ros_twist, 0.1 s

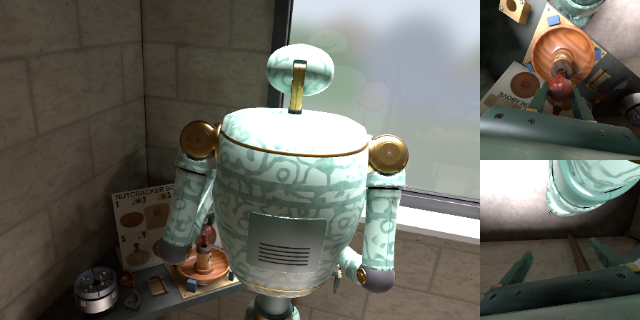R 179 -157 38, 0 1 -100, 0 100 1, 110. L 234 266 195, 10 14 -98, -81 58 0, 42. Base. Camera -941 53 953, 92 8 -38, 11 -99 5

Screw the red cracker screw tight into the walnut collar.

right_twist: {linear: {x: 0.000, y: 0.000, z: 0.000}, angular: {x: 0.00, y: 0.00, z: 0.00}}
right_gripper: {position: 0.110}
left_twist: {linear: {x: -0.004, y: 0.006, z: -0.038}, angular: {x: 0.00, y: 0.00, z: 0.00}}
left_gripper: {position: 0.026}
cmd_vel: {linear: {x: 0.000, y: 0.000}, angular: {z: 0.00}}
